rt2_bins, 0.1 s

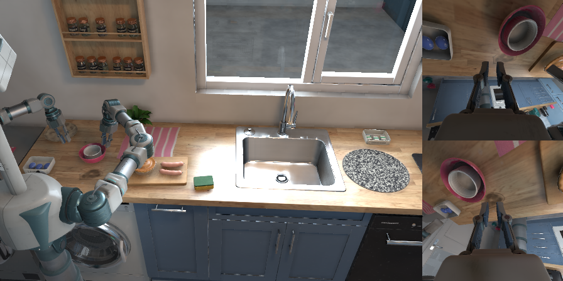R 576 -22 148, -12 27 -95, -35 -91 -22, 16. L 560 181 160, -12 -27 -96, 34 -92 21, 16. Base. Camera -744 -764 1287, 77 12 -62, 15 -99 0

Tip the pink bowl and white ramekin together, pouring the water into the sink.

0 130 134 117 136 132 119 213 134 124 115 122 133 138 213 128 128 128
